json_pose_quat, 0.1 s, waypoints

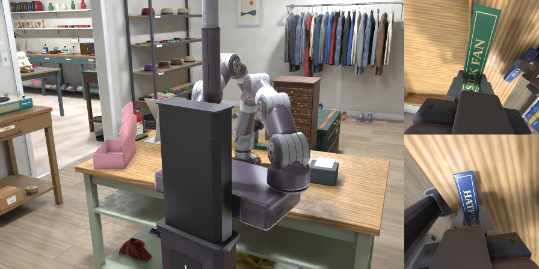R 344 148 828, 0 0 -100, 100 -10 0, 33. L 528 207 943, 1 0 -100, -98 -20 0, 38. Base. Camera -929 -650 1514, 75 59 -30, 62 -79 -2
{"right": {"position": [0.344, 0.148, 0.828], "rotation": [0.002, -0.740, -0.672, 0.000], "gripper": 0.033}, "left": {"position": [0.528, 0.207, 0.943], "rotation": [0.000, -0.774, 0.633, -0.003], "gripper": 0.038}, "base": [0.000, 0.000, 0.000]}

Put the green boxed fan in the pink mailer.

{"right": {"position": [0.344, 0.149, 0.833], "rotation": [0.000, -0.743, -0.669, 0.003], "gripper": 0.000}, "left": {"position": [0.528, 0.207, 0.944], "rotation": [0.000, -0.775, 0.632, -0.002], "gripper": 0.028}, "base": [0.000, -0.001, 0.000]}
